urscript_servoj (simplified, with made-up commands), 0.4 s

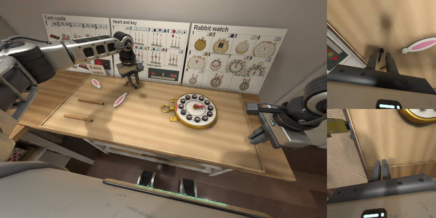R joints 67 74 -73 136 -98 91 -33, 300 -260 90, 0 0 -100, 100 8 0, 6. L joints 82 37 -91 69 -94 82 -105, 549 251 45, 0 0 -100, -68 73 0, 24. Torso joints 355. Base. Head 10 53. Camera 113 13 440, 59 10 -80, 17 -98 0
right: servoj([1.1726, 1.2943, -1.2700, 2.3804, -1.7027, 1.5878, -0.5842])
right: rq_move(242)
left: servoj([1.4270, 0.6469, -1.5806, 1.2013, -1.6413, 1.4380, -1.8315])
left: rq_move(199)
set_torso([0.355])
set_base([0.000, 0.000, 0.0000])
set_head([0.1754, 0.9276])

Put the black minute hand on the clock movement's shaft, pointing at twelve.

right: servoj([1.1731, 1.2928, -1.2707, 2.3792, -1.7027, 1.5888, -0.5833])
right: rq_move(237)
left: servoj([1.3968, 0.6411, -1.5880, 1.1884, -1.6538, 1.4051, -1.8356])
set_base([0.000, 0.000, -0.0002])
